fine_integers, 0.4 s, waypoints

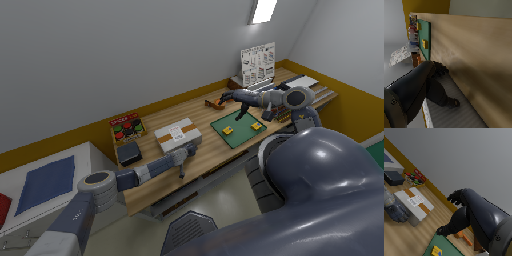R 381 -383 398, 35 13 -93, 87 31 38, 84, tips 15 -3 125, 21 96 125, 4 96 125, -13 96 121, -27 96 107. L 477 -204 38, 64 3 -77, 16 97 17, 83, tips 16 3 124, 21 -96 126, 4 -96 125, -13 -97 121, -27 -96 107. Base. Head -29 51. Camera 99 -40 782, 55 -31 -77, -49 -87 0
38058,-38284,39825,16577,23617,4628,8366,1480,-261,12481,2090,9610,12543,384,9601,12523,-1282,9637,12115,-2733,9585,10662,47685,-20446,3776,2769,24366,1353,8345,1585,255,12434,2082,-9584,12562,361,-9595,12523,-1256,-9696,12137,-2720,-9567,10671,0,0,0,-5075,8839

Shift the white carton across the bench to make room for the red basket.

38117,-38288,39802,16579,23624,4634,8345,1490,-260,12483,2127,9450,12557,386,9619,12523,-1284,9622,12116,-2792,9665,10626,53310,-20197,3795,2791,24362,1332,8310,1387,245,12437,2077,-9584,12563,363,-9610,12523,-1266,-9600,12207,-2837,-9838,10542,17,-13,-3,-5072,8838
